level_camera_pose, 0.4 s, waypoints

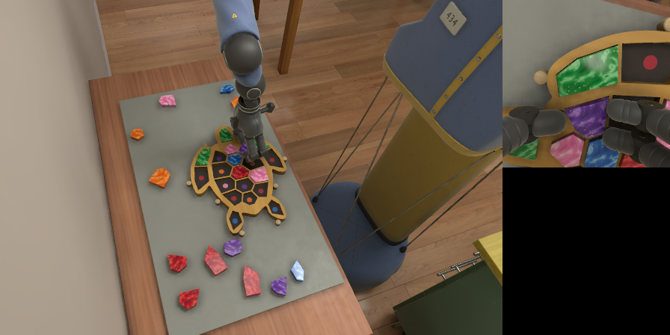R 54 915 653, 2 100 -3, 47 -4 -88, 35, tips 0 -30 158, 15 28 160, -15 27 161. Camera 1813, 6 84 53, 100 -8 0
R513729413502600497547496412035t500500500i500500500m500500500

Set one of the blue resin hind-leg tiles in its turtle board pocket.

R511723423502600497543496410040t500497500i500502500m500504500
